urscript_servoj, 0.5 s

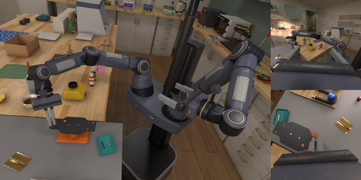R joints 15 69 60 39 -47 81 -61, 686 -123 91, 10 48 -87, 97 -22 -1, 5. L joints 61 4 34 101 58 103 64, 358 215 341, 7 -100 -7, -100 -6 -3, 110. Torso joints 497. Camera 849 453 702, -62 -52 -59, -71 69 14
servoj([0.2655, 1.2023, 1.0505, 0.6737, -0.8224, 1.4155, -1.0658]) # right
rq_move(244) # right
servoj([1.0620, 0.0740, 0.5891, 1.7674, 1.0093, 1.8056, 1.1100]) # left
rq_move(0) # left
set_torso([0.497])

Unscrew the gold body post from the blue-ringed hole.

servoj([0.1701, 1.2759, 1.0540, 0.4328, -0.8156, 1.5884, -1.3396]) # right
rq_move(216) # right
